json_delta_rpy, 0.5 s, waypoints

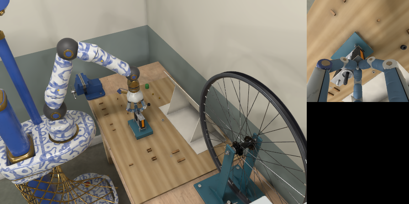R 461 -61 131, 0 0 -100, 96 27 0, 6, tips 0 -11 133, 9 5 133, -10 6 133. Base. Camera 127 -1099 1140, 29 69 -66, 90 -42 -4

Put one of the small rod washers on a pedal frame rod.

{"arm": {"position": {"x": 0.1, "y": 0.0, "z": -0.2}, "grip": 0.09, "thumb": {"thumb_x": 0.0, "thumb_y": -4.7, "thumb_z": 0.1}, "index": {"index_x": 3.3, "index_y": 2.1, "index_z": -0.2}, "middle": {"middle_x": -3.6, "middle_y": 2.2, "middle_z": 0.1}}, "base": {"forward": 0.0, "left": 0.1, "turn_left": 0.0}}
